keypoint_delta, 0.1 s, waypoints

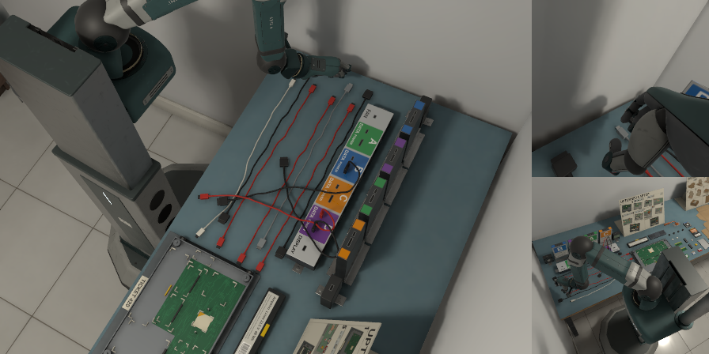R 82 1386 1003, 23 92 30, 97 -20 -12, 18, tips 17 23 106, 17 70 108, 6 43 74. Base. Camera 1431, -7 89 45, 100 7 0

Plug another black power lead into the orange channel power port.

R478508501495491524495496517t500500500i500500500m500500500 B501500500
